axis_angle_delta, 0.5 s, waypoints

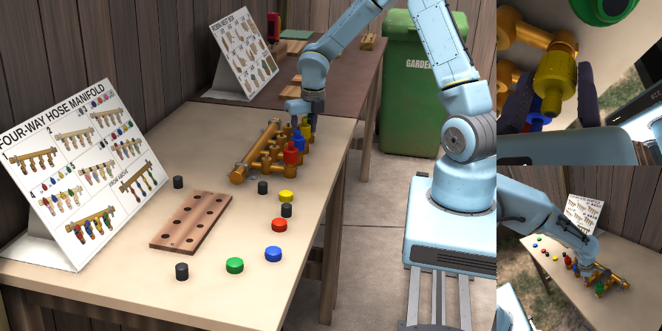R 474 -140 72, 0 0 -100, -79 -62 -1, 47. Camera 204 1311 662, 27 -86 -44, -95 -30 0

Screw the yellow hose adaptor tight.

position: 0.9 -0.3 -0.1; rotation: 0.00 0.00 1.00 26.4; gripper: 2.9
